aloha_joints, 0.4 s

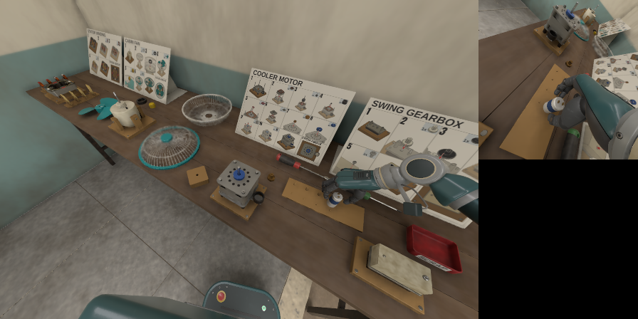R joints 51 75 -59 106 109 -62 -56, 449 -251 56, 0 1 -100, 25 97 1, 44, tips 15 17 124, 24 76 125, 6 77 125, -10 40 66, -21 39 60. Torso joints 641. Base. Camera 128 11 558, 63 14 -76, 20 -98 0
[0.885, 1.311, -1.037, 1.848, 1.904, -1.074, -0.978, 0.46, 0.015, 0.017, 0.124, 0.024, 0.076, 0.125, 0.006, 0.077, 0.125, -0.010, 0.040, 0.066, -0.021, 0.039, 0.060, 0.641, 0.000, 0.000, 0.000]

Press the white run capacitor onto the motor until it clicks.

[0.881, 1.316, -1.037, 1.856, 1.903, -1.068, -0.976, 0.46, 0.015, 0.016, 0.124, 0.024, 0.076, 0.125, 0.006, 0.077, 0.125, -0.010, 0.040, 0.067, -0.021, 0.039, 0.060, 0.641, 0.000, 0.000, 0.000]
